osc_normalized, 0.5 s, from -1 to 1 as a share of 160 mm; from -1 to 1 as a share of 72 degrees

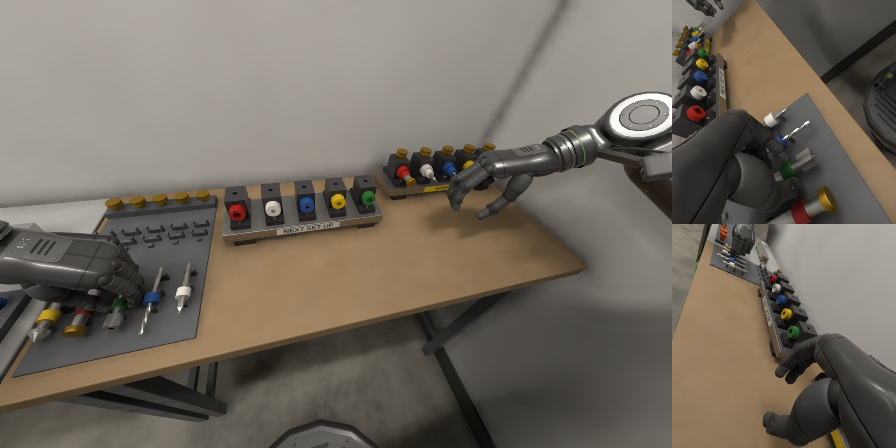R 457 -365 97, 0 27 -96, 44 86 25, 40, tips 15 19 125, 23 74 125, 6 75 125, -10 40 66, -21 39 60. L 429 230 24, 0 0 -100, -1 100 0, 7, tips 15 -31 125, 15 -63 125, 6 -44 74, -10 -40 66, -21 -39 59. Base. Head -15 31. Camera 216 -23 363, 66 -22 -72, -24 -97 7

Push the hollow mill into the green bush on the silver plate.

[0.000, 0.000, 0.000, 0.000, 0.000, 0.000, 0.16, 0.000, 0.000, 0.000, 0.000, 0.000, 0.000, 0.000, 0.000, 0.000, 0.000, 0.000, 0.000, 0.000, 0.000, 0.000, 0.000, 0.000, 0.000, 0.000, 0.000, 0.000, 1.00, 0.012, -0.107, -0.037, 0.016, 0.096, -0.033, 0.001, -0.003, -0.017, 0.000, 0.001, -0.019, 0.003, -0.001, -0.014, 0.000, 0.000, 0.000, 0.000, 0.000]
